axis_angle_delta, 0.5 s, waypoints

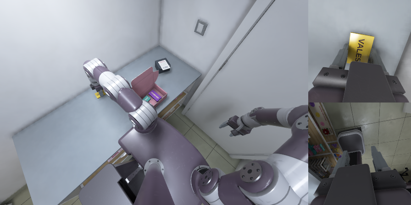R 396 -182 139, -10 0 -100, -1 -100 0, 60. L -7 717 19, -21 2 -98, 13 99 -1, 57. Base. Camera -15 47 786, 32 31 -89, 70 -71 0

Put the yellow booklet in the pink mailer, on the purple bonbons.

right position: 0.0 0.0 0.0
left position: -0.2 -2.4 9.0; rotation: -0.29 0.15 -0.95 2.7; gripper: 5.3
base: 0.0 0.0 0.0
